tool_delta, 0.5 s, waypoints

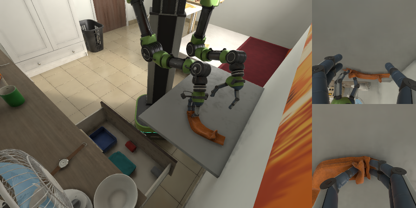R 238 618 531, 0 100 -1, -6 1 100, 24, tips 0 -21 145, 12 21 146, -12 19 147. L 407 583 598, -38 86 -33, 65 0 -76, 100, tips 0 59 146, 12 -58 147, -12 -58 147. Base. Camera 1487, 5 73 68, 100 -7 0

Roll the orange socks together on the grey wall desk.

R500497503499500500486t500507500i500491501m500491500 L500500500500500500501t500500500i500500500m500500500 B500500500
